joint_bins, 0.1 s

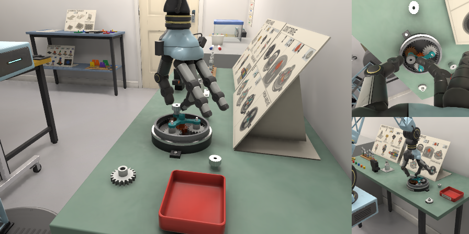R joints -20 31 -12 116 10 35 43, 634 80 93, 0 0 -100, 74 -67 -1, 31, tips 0 -28 176, 30 125 157, 0 26 178, -30 125 157. Torso joints 472. Camera 681 -533 313, -7 91 -40, 100 8 1

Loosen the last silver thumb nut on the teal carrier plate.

120 130 119 127 134 131 155 52 128 128 128 128 128 128 128 128 128 128 128 128 128
